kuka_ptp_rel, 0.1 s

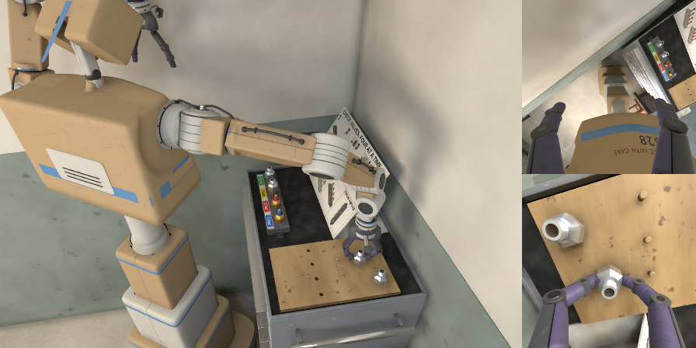R joints 66 84 -114 69 -42 13 -25, 189 -669 34, 0 0 -100, -27 96 0, 29, tips 0 -23 145, 0 23 146. L joints 166 -4 -126 87 -45 78 -81, 296 60 535, 0 0 -100, 0 -100 0, 126, tips 0 75 146, 0 -74 147. Torso joints 755. Base. Camera -552 -729 941, 69 36 -63, 42 -91 -6

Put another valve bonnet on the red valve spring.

R: PTP_REL {A1 0.77, A2 0.78, A3 0.48, A4 0.88, A5 -1.17, A6 -0.57, A7 -0.41}
R: GRIP(14.5)
